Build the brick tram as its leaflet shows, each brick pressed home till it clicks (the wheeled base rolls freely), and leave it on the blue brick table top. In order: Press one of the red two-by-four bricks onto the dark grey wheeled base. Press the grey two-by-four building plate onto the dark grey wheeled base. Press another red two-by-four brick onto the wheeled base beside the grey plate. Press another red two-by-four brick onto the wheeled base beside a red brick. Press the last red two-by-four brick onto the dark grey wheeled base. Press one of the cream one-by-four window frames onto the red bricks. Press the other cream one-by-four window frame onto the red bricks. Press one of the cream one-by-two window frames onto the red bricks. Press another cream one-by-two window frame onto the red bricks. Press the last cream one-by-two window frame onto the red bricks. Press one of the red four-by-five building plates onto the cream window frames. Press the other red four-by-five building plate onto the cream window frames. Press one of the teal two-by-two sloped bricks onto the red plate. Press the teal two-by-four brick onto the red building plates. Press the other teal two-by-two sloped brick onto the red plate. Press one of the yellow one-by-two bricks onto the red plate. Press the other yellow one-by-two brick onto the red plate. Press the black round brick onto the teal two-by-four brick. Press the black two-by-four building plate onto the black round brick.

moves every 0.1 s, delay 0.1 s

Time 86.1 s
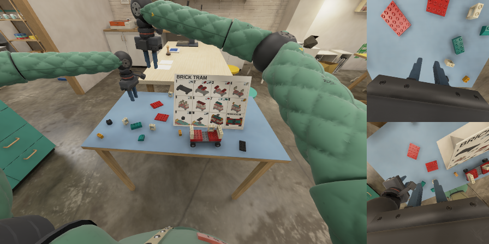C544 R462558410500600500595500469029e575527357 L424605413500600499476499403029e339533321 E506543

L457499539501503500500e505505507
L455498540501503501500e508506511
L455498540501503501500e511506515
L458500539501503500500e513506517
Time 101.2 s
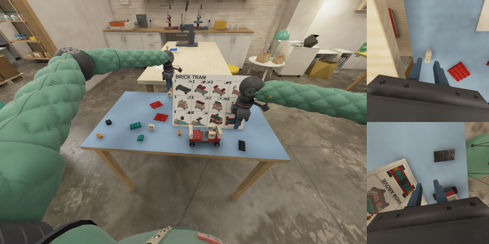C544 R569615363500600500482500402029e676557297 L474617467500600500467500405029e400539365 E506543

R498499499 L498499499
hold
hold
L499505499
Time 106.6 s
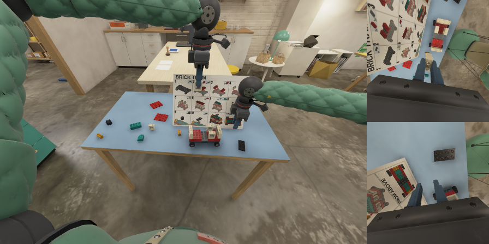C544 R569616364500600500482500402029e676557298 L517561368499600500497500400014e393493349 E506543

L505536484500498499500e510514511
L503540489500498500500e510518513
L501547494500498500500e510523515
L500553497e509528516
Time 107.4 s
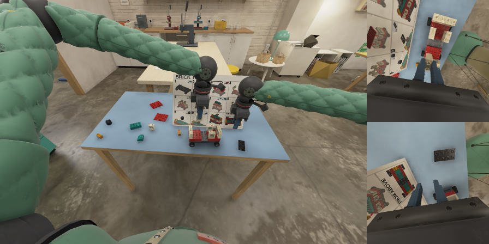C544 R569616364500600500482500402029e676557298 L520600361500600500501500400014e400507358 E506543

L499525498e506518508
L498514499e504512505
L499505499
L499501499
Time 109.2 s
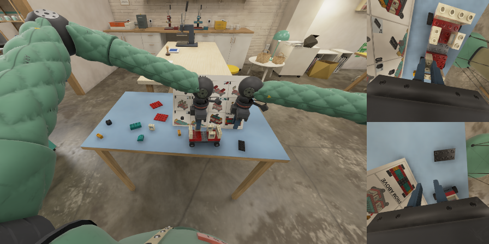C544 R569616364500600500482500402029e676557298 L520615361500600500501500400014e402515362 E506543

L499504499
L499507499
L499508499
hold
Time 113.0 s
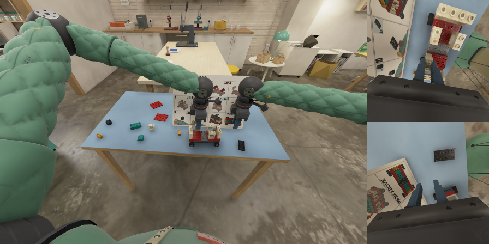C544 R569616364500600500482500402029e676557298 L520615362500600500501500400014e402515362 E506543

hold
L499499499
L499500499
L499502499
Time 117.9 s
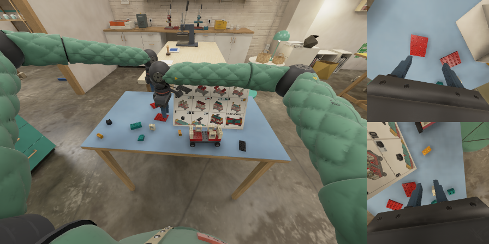C544 R476605373501600500482500402029e600550355 L455608431501600499556499417077e366522345 E506543

R465514503 L498523516501498500500
R471518502 L499525510e512517512
R479522501 L499520505
R487524500 L501512501
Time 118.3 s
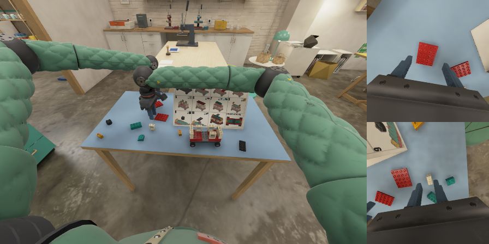C544 R460611375501600500482500402029e584553358 L454619438500600500559499419077e370527348 E506543

R494520500 L501505499
R497513499
R500506499
hold
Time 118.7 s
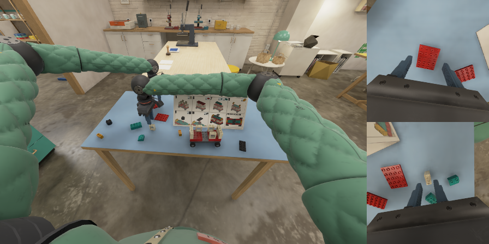C544 R456620375500600500482500402029e580558358 L454622439500600500559500419077e371529349 E506543

hold
hold
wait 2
R502499498 L503498498
hold
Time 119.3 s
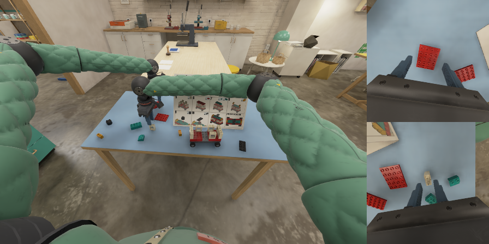C544 R456621375500600500482500402029e580559359 L454622439500600500559500419077e371529349 E506543

R502498498 L502498499
hold
hold
R501506499
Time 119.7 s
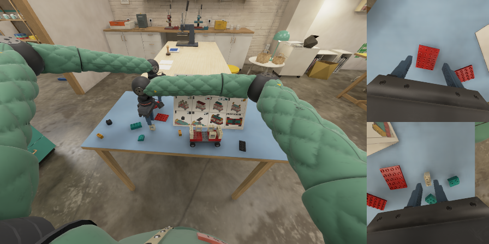C544 R456621375500600500482500402029e581559359 L454622439500600500559500419077e371529349 E506543

R501515499
R501524499
R501526499
R501522499500499500500
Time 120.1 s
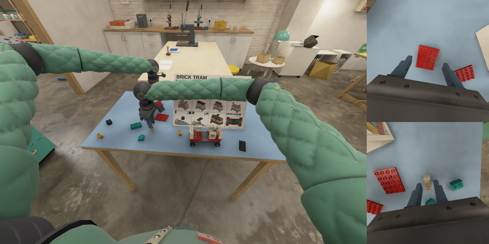C544 R456628375500600500482500402029e581562358 L454622439500600500559500419077e371529349 E506543

R501513499
R500505499
hold
hold
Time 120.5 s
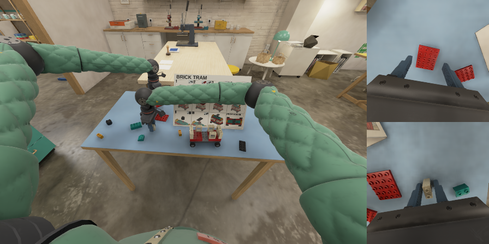C544 R456634375501600500483500402029e580566358 L454622439500600500559500419077e371529349 E506543

R501498499500500501471
hold
hold
hold
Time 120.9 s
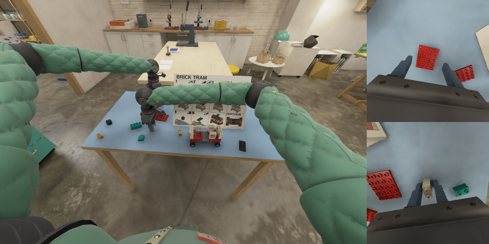C544 R456634375500600500483500402019e581566358 L454622439500600500559500419077e371529349 E506543

hold
hold
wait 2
R501490499
R501479500
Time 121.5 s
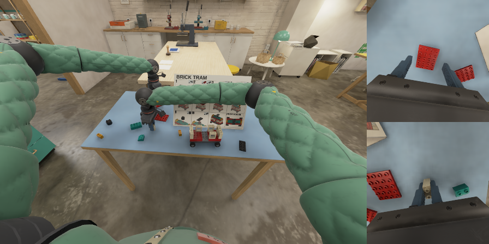C544 R456634375500600500483500402015e581566358 L454622439500600500559500419077e371529349 E506543

R501465499
R501456498
R503453498
R506457497
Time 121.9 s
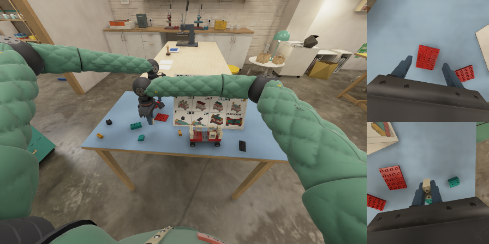C544 R456619375499600500483500402015e581559358 L454622439500600500559500419077e371529349 E506543

R510462496500499499500
R514467494500498499500
R519471492500498500500
R523473490500498500500
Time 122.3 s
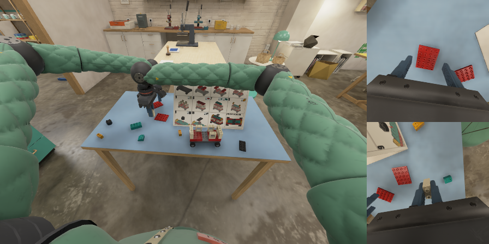C544 R461604373500600500484500401015e585551358 L454622439500600500559500419077e371529349 E506543

R530476487500498500500
R534482485499497500500
R538487485499497500500
R542492483500496500500
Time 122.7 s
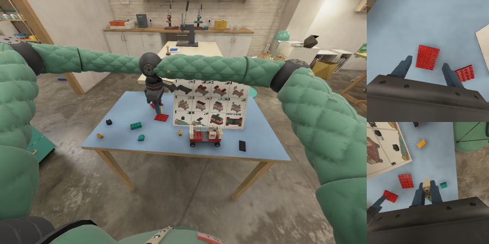C544 R473596368500600500488500401015e597546355 L454622439500600500559500419077e371529350 E506543

R549496480500496500500
R554498478499496499500
R554500478499496499500
R549501479500496500500
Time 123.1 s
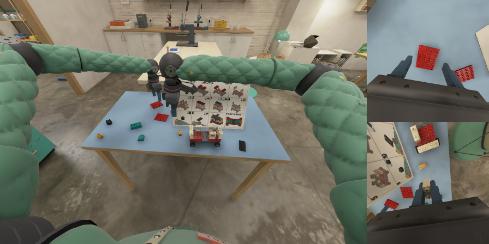C544 R494594360500600500494500400015e616546349 L454622439500600500559500419077e371529349 E506543

R543505482500497500500
R539509484500497499500
R533514486499497499500e529510482
R528518488
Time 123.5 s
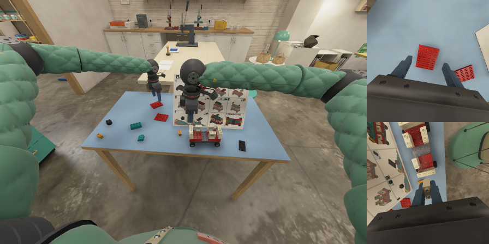C544 R511598353500600500499500400015e634549340 L453622439500600500559500419077e370529350 E506543

R523523490500499500500
R519528492500499500500
R513531494500499500500
R507530496
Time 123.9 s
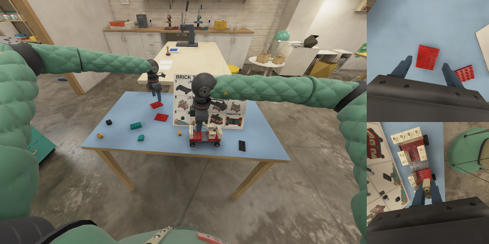C544 R520609350500600500501500400015e643554333 L453622439500600500559500419077e370529350 E506543

R504522498
R501513499
R500506499
hold
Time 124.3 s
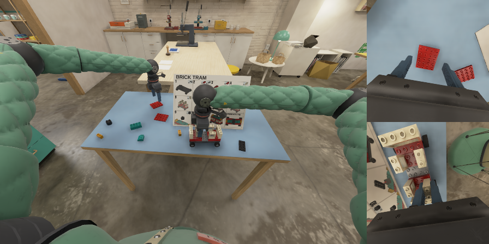C544 R521617349500600500501500400015e645560332 L453622439500600500559500419077e370529350 E506543

hold
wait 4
R502502499
R502504499500499501500
R502505498
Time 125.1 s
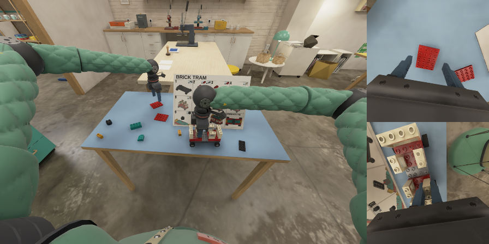C544 R521618349500600500501500400015e645561331 L453622439500600500559500419077e370529350 E506543

R501504499
R501503499
R501502499
R501504499
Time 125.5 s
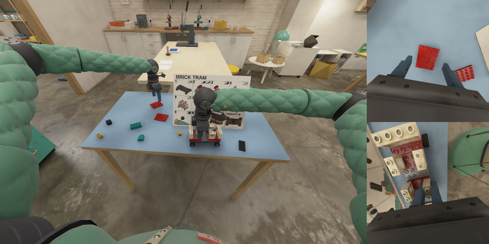C544 R522620349500600500502500400015e646563331 L453622439500600500559500419077e370529350 E506543

R500506499e498503501
R500505499
hold
hold
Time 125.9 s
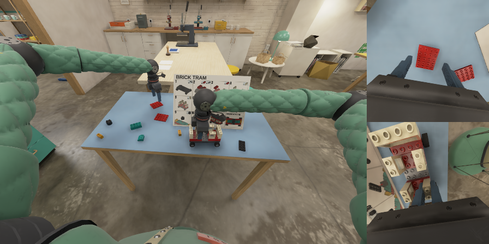C544 R522621350500600500502500400015e646562331 L453622439500600500559500419077e370529350 E506543

hold
R501502499 L501506499
R501500499 L500514499
R501499499 L500523499
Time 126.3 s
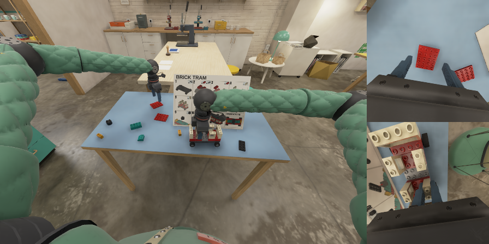C544 R522621350500600500502500400015e646562331 L453623440500600500559500419077e371530350 E506543

L500526499e511516510
L500521499e511512509
L501512499
L501504498
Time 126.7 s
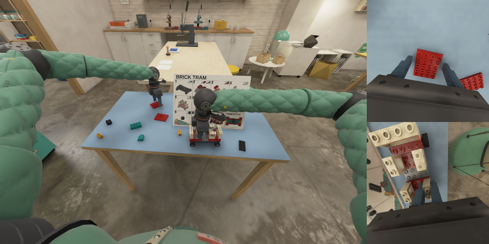C544 R522621349500600500502500400015e646562331 L453634439500600500559500419077e372534351 E506543

hold
hold
R500499499500500500510 L501498499500500500475
hold
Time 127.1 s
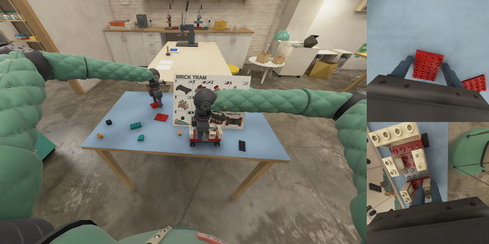C544 R522621349500600500502500400015e646562331 L453635439500600500559500419077e372535352 E506543

hold
hold
hold
hold
R501490499 L500489499
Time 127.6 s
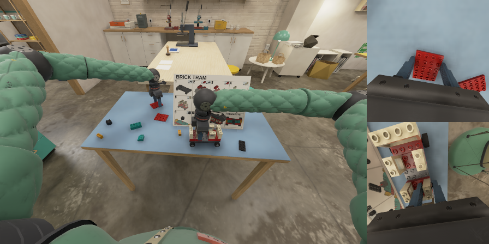C544 R522621349500600500502500400025e646562331 L453635439500600500559500419063e372535352 E506543

R501479499 L500479499
R501462499 L501467497
R501449498500500500521 L502462493500500501500e503486499
R500439499 L504458489500501501500e501484497
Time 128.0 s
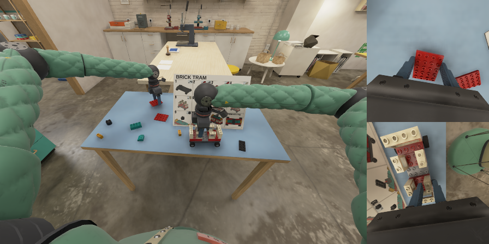C544 R522613349500600500502500400025e646558331 L453628439500600500559500419063e370532350 E506543

R501437498500499500500 L505461483500502501500e499485496
R502440500500497500500 L506467479500503500500e497488495
R503445501500495501500 L507472476500503500500e497490495
R505455504500494501500 L507479472499503500500e496493495
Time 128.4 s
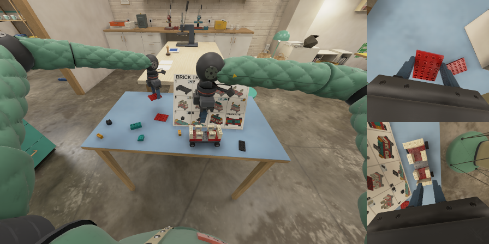C544 R522588349499600500504500400028e646544331 L455613433500600501557501418063e367524346 E506543

R509461507500494501500 L508483468499504500500
R512467510500494501500 L510488464499504500500
R515471512500493501500 L511492460500505500500e495496495
R519475516500493501500 L512495458500505500500
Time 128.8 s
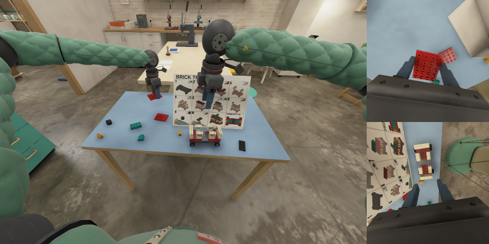C544 R525571352498600500512500401046e648537329 L458606420500600500552500415063e363520342 E506543

R523479520499493501500 L511497458500506500500
R528485525499492501500e513503489 L511498457499506500500
R531489528500490502500e515505487 L511499457499506500500
R537493533500488502500 L513499457499506500500
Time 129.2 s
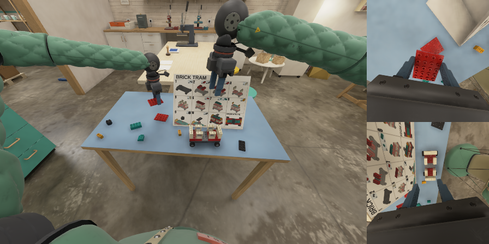C544 R534563361496600498523499403046e652536324 L462605403500600501545501411063e358518338 E506543

R542496538500486502500 L515498459500506500500e502497501
R545499541499485503500 L518498461500506500500e507496504
R546500542499484503500 L521498463500507500500e510496507
R546500542499483502500 L525499466499507500500e514498511
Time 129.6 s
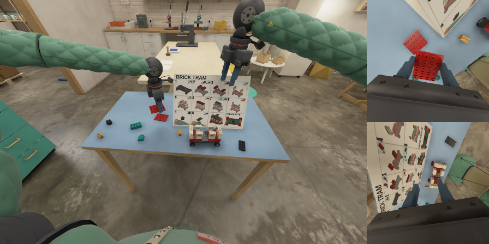C544 R550561377493600496542500409046e660539318 L469605386500600501537501407063e357516336 E506543

R546498542499483502500e504496495 L528498468499506500500e520497515
R545499541499483502500e501492497 L532499472500506500500e525497518
R546498542499483502500e498494502 L534499475500506500500e529497520
R546499542499482502500e494490505 L536499479500506500500e533498522
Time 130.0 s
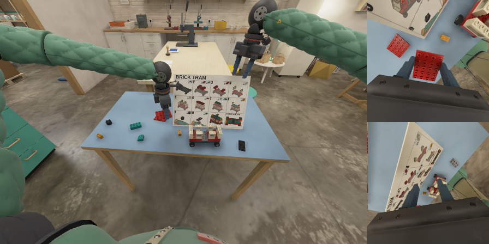C544 R569561395490599492563500422046e662539315 L480605373500600500528501404063e363514341 E506543

R546499543499483502500e490490509 L538499482500507500500e536498523
R543499541499484501500e487486511 L540499486500507499500e538497522
R541500538498485501500e483486515 L541499488500506499500
R535500533499487500500 L540498490500505499500
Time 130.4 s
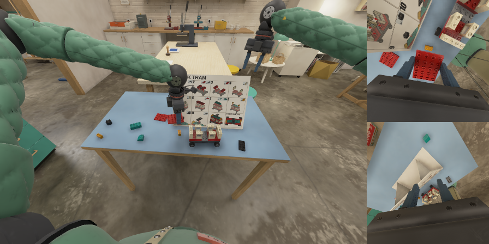C544 R589562413489598486580500440046e660534316 L496605366499600500519501402063e377511349 E506543

R531505529499489500500e482496517 L540498490500505500500
R525509525500490500500e483493515 L540499490500505500500
R522512522500491500500e483498516 L541499490500506500500
R519518517499492500500e484507517 L541499490500505499500
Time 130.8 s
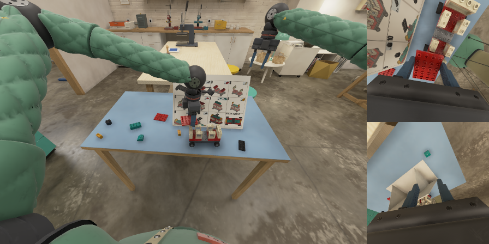C544 R603564426490598482589501455046e655530319 L513605362499600500511500401063e394509356 E506543

R515524515499493499500 L541500490500504499500
R512528512500493499500 L540501490500504499500
R509533509500493500500 L539501490500504499500e542507512
R505540505499492500500 L532503492500503500500e538505509
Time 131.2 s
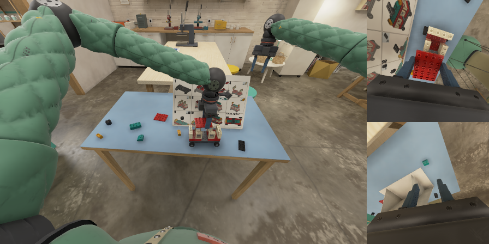C544 R610574433492598480594500465046e652533323 L531606358499600500505500400063e411510362 E506543

R502547501499492500500 L524504494
R498553498499493500500 L512507496
R495556495499494500500 L504507498
R491555491 L500505499
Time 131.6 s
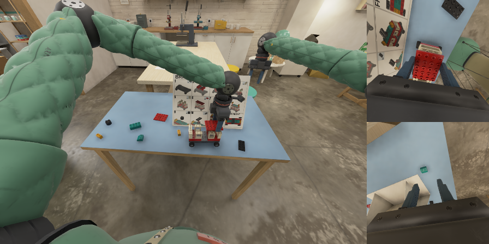C544 R612594435494597477597501476046e651542325 L541608356499600500502500400063e423510364 E506543

R490549489
R489541486e499521502
R489532486e499516501
R490521488
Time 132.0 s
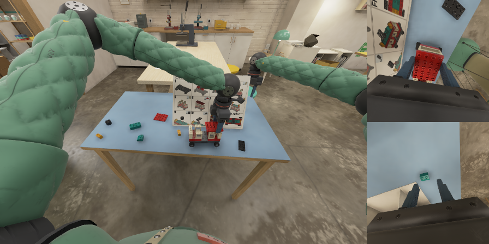C544 R608616430495597476598500479046e653551323 L542610356499600500502500400063e424511364 E506543

R492511491
R495502496
R497500498
hold
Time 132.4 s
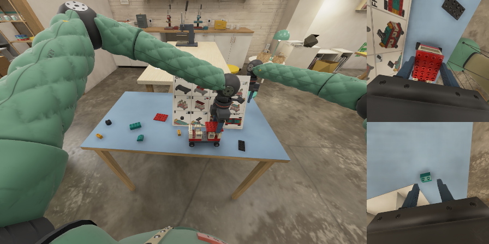C544 R605622427495597476598500479046e655554322 L542610356499600500502500400063e423511365 E506543

hold
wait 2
R498497499 L498499499
R497497499 L497499499
hold
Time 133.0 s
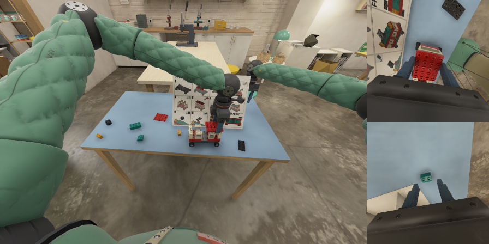C544 R605622427494597476598500479046e655554322 L542610356499600500502500400063e423511365 E506543

hold
hold
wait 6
L498500499500501500500
L498502499500502500500
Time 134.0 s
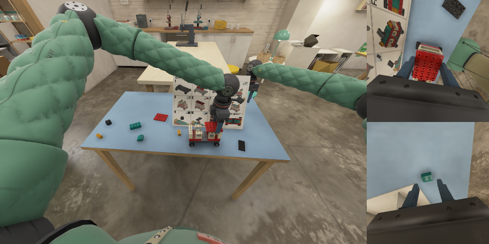C544 R605622427495597476598500479046e655554323 L541610356499600500502500400063e423511365 E506543

L498504499
L499503499
L499503498
hold
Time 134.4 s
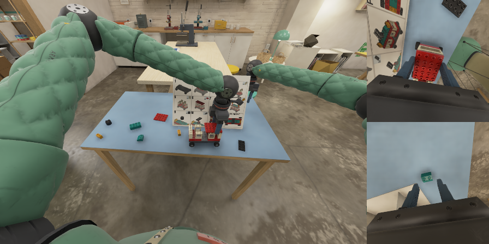C544 R605622427495597476598500479046e655554322 L541612356499600500500500400063e423513365 E506543

L499501499
hold
hold
hold
L499507499
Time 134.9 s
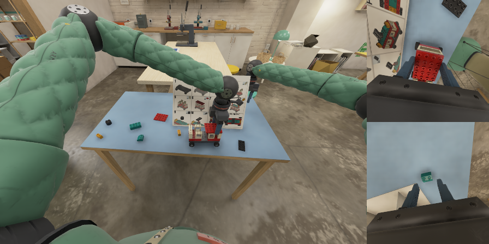C544 R605622427495597476598500479046e655554323 L541612356499600500500500400063e423513365 E506543

L499513499
L498513499
L498511499500500500500
hold
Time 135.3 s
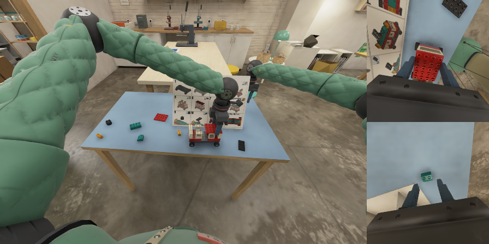C544 R605622428495597476598500479046e655554323 L541613356500600500500500400063e424514366 E506543

R499499500
hold
hold
hold
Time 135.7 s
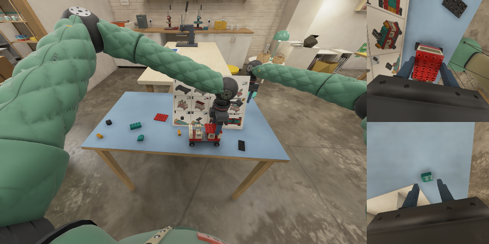C544 R605622428495597476598500479046e655554324 L541613356500600500500500400063e424514366 E506543

L498505499e503505502
L498500499500500500510e502502501
L499499499
hold
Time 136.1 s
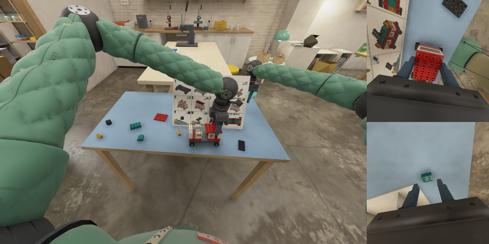C544 R605622428494597476598500479046e654554323 L541613356500600500500500400063e423513366 E506543

hold
L499496498
L498491499
L497486500500500500505
